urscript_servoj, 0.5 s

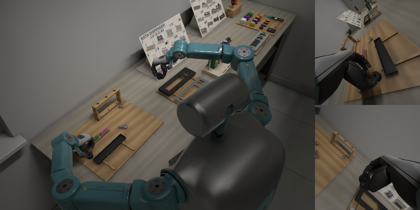R joints 114 47 -103 88 -99 57 -146, 622 -251 248, 0 0 -100, 98 20 0, 25, tips 14 28 125, 24 67 125, 6 68 125. L joints 81 44 -86 69 109 -50 -48, 590 242 63, 0 0 -100, -49 87 0, 40, tips 15 -19 124, 24 -75 126, 6 -75 125. Torso joints 291. Base. Camera -183 481 1139, 52 -46 -72, -66 -75 1
servoj([1.9820, 0.8201, -1.8025, 1.5301, -1.7270, 0.9881, -2.5511]) # right
rq_move(189) # right
set_thumb([0.014, 0.028, 0.125]) # right
set_index([0.024, 0.067, 0.125]) # right
set_middle([0.006, 0.068, 0.125]) # right
servoj([1.4073, 0.7752, -1.5061, 1.2058, 1.9020, -0.8658, -0.8402]) # left
rq_move(147) # left
set_thumb([0.015, -0.019, 0.124]) # left
set_index([0.024, -0.075, 0.126]) # left
set_middle([0.006, -0.075, 0.125]) # left
set_torso([0.291])
set_base([0.000, 0.000, 0.0000])

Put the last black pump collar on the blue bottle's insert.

servoj([1.9795, 0.8193, -1.8035, 1.5289, -1.7278, 0.9861, -2.5509]) # right
rq_move(230) # right
set_thumb([0.016, 0.042, 0.120]) # right
set_index([0.023, 0.059, 0.123]) # right
set_middle([0.006, 0.062, 0.123]) # right
servoj([1.3816, 0.7644, -1.5009, 1.1898, 1.8924, -0.8452, -0.8493]) # left
rq_move(148) # left
set_base([0.000, 0.000, 0.0003])
